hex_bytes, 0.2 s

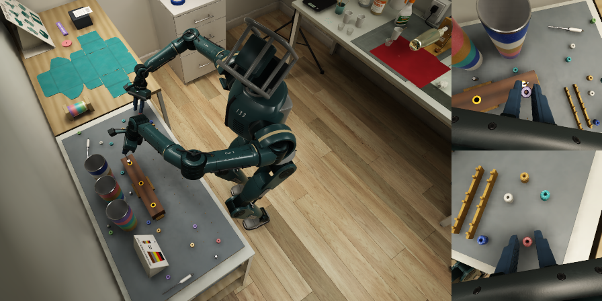R -473 1232 1045, -23 86 -45, -90 0 44, 26. L -445 1105 712, -50 87 -1, -6 -2 100, 17. Base. Camera 1287, -1 84 54, 100 1 0

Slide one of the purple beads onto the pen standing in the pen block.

7E17F4836800800800C3A86380B860800800800FFF800800800
